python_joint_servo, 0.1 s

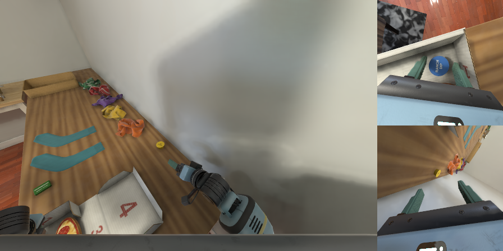R joints 20 12 -44 118 6 -52 63, 419 42 138, 68 59 -44, -15 70 70, 85. L joints 42 96 -84 127 43 -67 -26, 171 540 42, -8 40 -92, 98 21 1, 63. Torso joints 504. Base. Head 0 41. Camera 115 0 637, 75 0 -66, 0 -100 0
right.servo_j([0.347, 0.212, -0.775, 2.063, 0.097, -0.911, 1.092])
right.gripper.move(0.085)
left.servo_j([0.740, 1.682, -1.459, 2.209, 0.751, -1.172, -0.455])
left.gripper.move(0.063)
torso.move(0.504)
base.move(0.000, 0.000, 0.000)
head.move(-0.001, 0.720)

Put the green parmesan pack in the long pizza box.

right.servo_j([0.348, 0.211, -0.776, 2.061, 0.097, -0.911, 1.092])
left.servo_j([0.757, 1.741, -1.424, 2.260, 0.799, -1.193, -0.489])
head.move(-0.002, 0.722)
